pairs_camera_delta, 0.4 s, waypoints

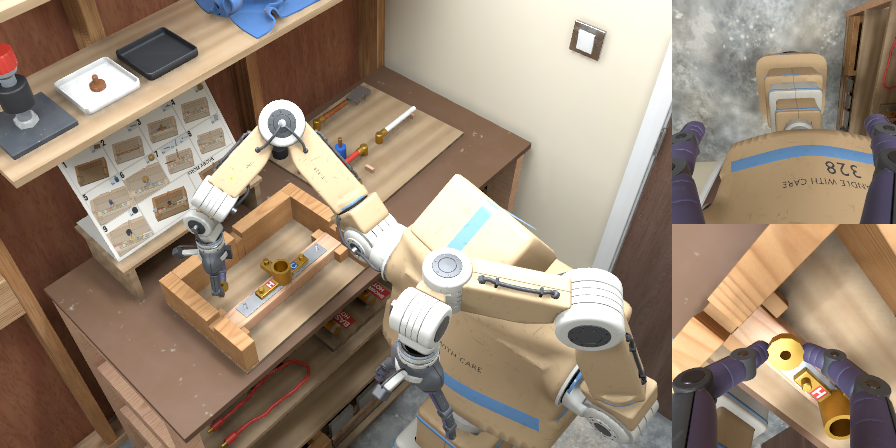R -264 142 1661, 4 68 73, -1 -73 68, 22, tips 0 -19 145, 0 20 146. L 126 287 1156, 5 67 74, -71 -50 50, 126, tips 0 75 146, 0 -74 147. Base. Camera 1446, -4 -67 -74

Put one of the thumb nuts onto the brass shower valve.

R: position x=+62 y=+25 z=+18 rotation rx=+0.4 ry=-0.5 rz=-0.2 grip=-15 thumb thumb_x=+0 thumb_y=+14 thumb_z=-5 index index_x=+0 index_y=-20 index_z=-7 | L: position x=+0 y=+1 z=+0 | base forward=+0 left=+0 turn_left=+0.0
